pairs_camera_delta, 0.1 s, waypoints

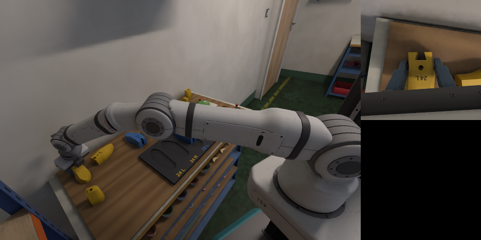R -457 207 714, -31 64 70, 46 -55 70, 44. Base. Camera 589, -8 -81 -58

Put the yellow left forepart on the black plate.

position x=+0 y=-4 z=-3 rotation rx=-0.4 ry=+0.2 rz=-0.1 grip=-15 | base forward=+0 left=+0 turn_left=+0.0
